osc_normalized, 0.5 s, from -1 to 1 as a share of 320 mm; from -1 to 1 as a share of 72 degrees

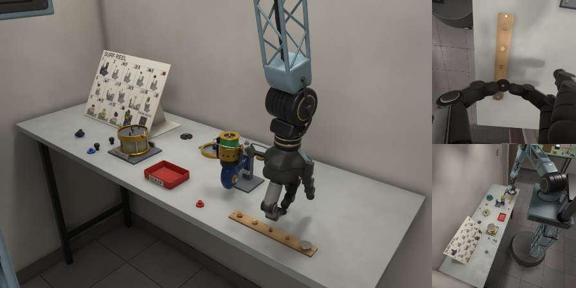R 463 -482 72, 0 0 -100, 100 5 0, 18, tips 0 -23 158, 30 106 171, 0 18 159, -30 106 171. Base. Camera -221 -830 619, 70 56 -44, 63 -78 0

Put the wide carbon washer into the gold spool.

[0.096, 0.297, 0.301, 0.000, 0.000, 0.000, 0.96, 0.000, 0.000, 0.000, 0.000, 0.000, 0.000, 0.000, 0.000, 0.000, 0.000, 0.000, 0.000, 0.000, 0.000, 0.000]
